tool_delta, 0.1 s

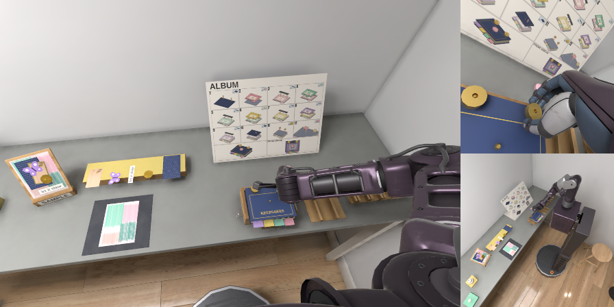R 156 645 342, 0 100 0, 28 0 96, 23, tips 13 22 104, 20 56 105, 5 58 105, -8 36 47, -18 35 43. Base. Camera 1576, 0 81 59, 100 0 0

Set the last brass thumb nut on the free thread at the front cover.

R500500500500500500504t500498500i500503500m500502500r500499501l500500501 B500500500
